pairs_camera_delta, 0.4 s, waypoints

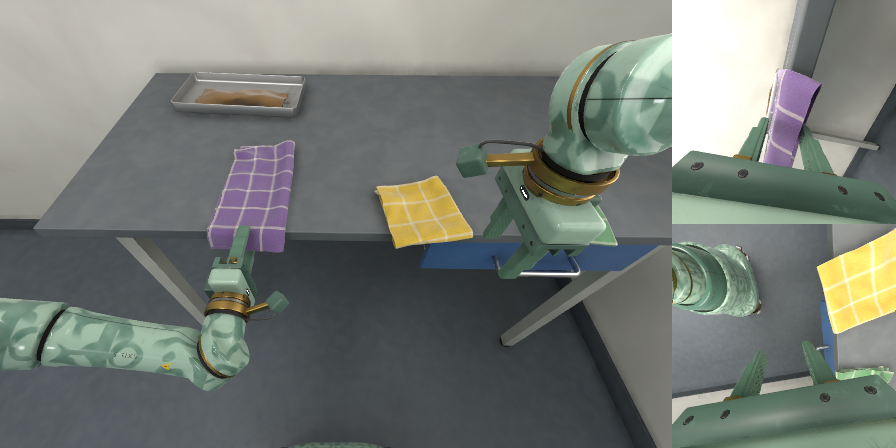R 215 33 393, -1 61 79, -1 -79 61, 50. L -170 32 578, 2 -77 63, 0 63 77, 42. Base. Head 0 52. Camera 1325, 0 -62 -79

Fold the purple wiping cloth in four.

R: position x=+0 y=+0 z=+0 | L: position x=+0 y=+2 z=-10 rotation rx=+1.4 ry=-0.1 rz=-0.6 grip=-3 | base forward=+0 left=+0 turn_left=+0.0 | head pan=+0.1 tilt=+0.0
